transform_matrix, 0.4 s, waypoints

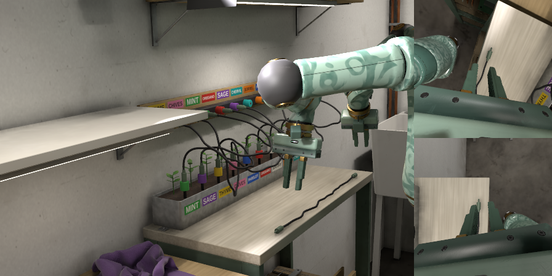R 371 -301 985, 9 -47 -88, -97 -23 2, 21. L 363 227 982, 5 20 -98, 99 10 7, 21. Base. Camera -202 1384 1362, 57 -80 -20, -82 -57 -4
right matrix: 0.214 -0.973 0.091 0.371 -0.854 -0.231 -0.467 -0.301 0.475 0.022 -0.880 0.985; gripper: 0.021
left matrix: -0.114 0.992 0.050 0.363 0.975 0.102 0.199 0.227 0.192 0.072 -0.979 0.982; gripper: 0.021
base: 0.000 0.000 0.000

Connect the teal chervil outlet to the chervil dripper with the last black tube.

right matrix: 0.018 -1.000 0.014 0.396 -0.888 -0.023 -0.460 -0.301 0.460 -0.004 -0.888 0.906
left matrix: -0.015 1.000 -0.006 0.390 0.895 0.016 0.446 0.243 0.446 0.001 -0.895 0.906
